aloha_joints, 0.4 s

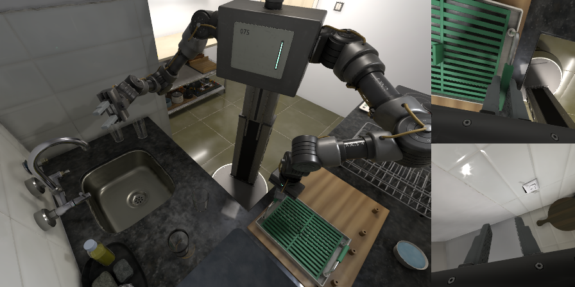R joints 12 37 0 111 -22 -3 -29, 619 -316 1255, 86 48 18, 4 28 -96, 36. L joints 80 38 -111 114 -68 -18 143, 418 259 960, 0 0 -100, -35 -94 0, 11. Torso joints 916. Base. Camera 876 198 1637, -63 -31 -72, -46 89 3
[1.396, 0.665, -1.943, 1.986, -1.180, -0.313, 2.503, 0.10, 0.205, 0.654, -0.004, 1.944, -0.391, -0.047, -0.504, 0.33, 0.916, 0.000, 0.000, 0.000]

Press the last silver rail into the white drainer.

[1.381, 0.660, -1.945, 1.968, -1.170, -0.321, 2.489, 0.00, 0.205, 0.654, -0.004, 1.944, -0.391, -0.046, -0.504, 0.33, 0.916, 0.000, 0.000, 0.000]
